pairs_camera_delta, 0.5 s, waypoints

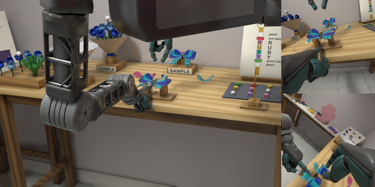R 68 -131 1474, -8 92 37, -97 -16 18, 5, tips 15 33 124, 16 61 126, 6 44 74, -10 40 66. L 31 85 1440, 39 83 39, -2 43 -90, 0, tips 30 -82 89, 30 -149 89, 5 -41 64, -10 -38 59. Base. Camera 1348, -6 -94 -34

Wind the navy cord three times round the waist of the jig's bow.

R: position x=+0 y=+0 z=+0 grip=+1 thumb thumb_x=+0 thumb_y=+0 thumb_z=+0 index index_x=+0 index_y=+1 index_z=+0 middle middle_x=+0 middle_y=+0 middle_z=+0 ring ring_x=+0 ring_y=+0 ring_z=+0 | L: position x=-12 y=+17 z=-26 rotation rx=-0.7 ry=+0.0 rz=+0.1 grip=+1 thumb thumb_x=+0 thumb_y=+0 thumb_z=+0 index index_x=-1 index_y=+2 index_z=+3 middle middle_x=+0 middle_y=+1 middle_z=+0 ring ring_x=+0 ring_y=+0 ring_z=+1 | base forward=+0 left=+0 turn_left=+0.0
